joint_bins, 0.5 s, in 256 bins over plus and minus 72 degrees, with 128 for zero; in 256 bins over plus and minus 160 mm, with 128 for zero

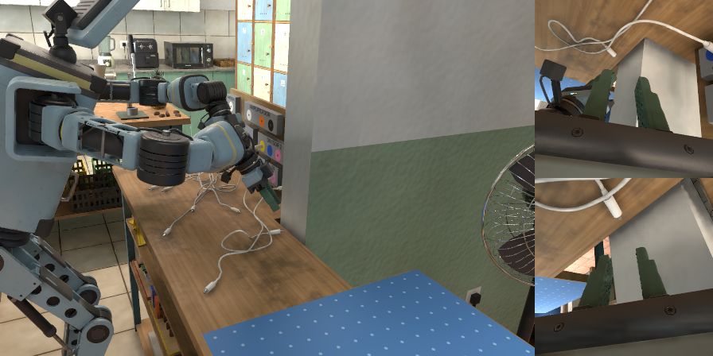R joints 106 62 -90 107 48 -78 85, 575 -397 95, 48 -31 -82, 55 84 1, 28. L joints 111 -6 -80 68 82 -63 1, 540 -212 190, 18 -55 -82, 95 31 0, 28. Torso joints 423. Base. Camera 51 -1337 568, 44 83 -35, 89 -46 3

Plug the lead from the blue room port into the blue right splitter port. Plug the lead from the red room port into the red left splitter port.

128 128 128 128 128 128 128 65 120 128 124 128 122 134 127 64 128 128 128 128
